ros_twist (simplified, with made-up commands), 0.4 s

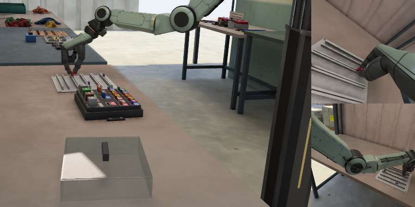R 781 -174 894, 5 1 -100, 98 19 5, 0, tips 19 46 148, 23 67 150, 8 53 83, -13 48 74. Base. Camera 464 1461 1269, -2 -96 -29, -100 1 6

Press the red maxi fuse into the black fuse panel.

twist: {linear: {x: -0.005, y: 0.010, z: 0.066}, angular: {x: 0.00, y: 0.00, z: 0.00}}
gripper: {position: 0.000}
thumb: {thumb_x: 0.001, thumb_y: -0.002, thumb_z: 0.000}
index: {index_x: 0.000, index_y: 0.000, index_z: 0.000}
middle: {middle_x: 0.000, middle_y: 0.000, middle_z: -0.011}
ring: {ring_x: 0.000, ring_y: 0.003, ring_z: -0.008}
cmd_vel: {linear: {x: 0.000, y: 0.000}, angular: {z: 0.000}}
